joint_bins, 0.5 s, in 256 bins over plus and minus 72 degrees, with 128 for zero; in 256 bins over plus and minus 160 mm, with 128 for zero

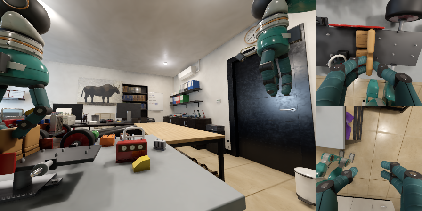R joints 126 105 -67 117 117 -106 115, 393 -348 216, 0 0 -100, 35 -94 0, 48, tips 0 -33 145, 12 32 147, -12 32 147. L joints 123 86 -76 125 -72 92 -12, 419 228 121, 0 3 -100, 19 -98 -3, 8, tips 0 13 145, 12 -11 146, -12 -11 146. Torso joints 355. Base. Camera 178 -14 155, 99 -16 7, -16 -99 0

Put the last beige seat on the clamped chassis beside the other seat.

128 128 128 128 128 128 128 97 128 128 128 128 128 128 128 128 128 127 128 128 128 127 128 128 33 128 143 133 128 116 131 128 116 131 128 128 128 128
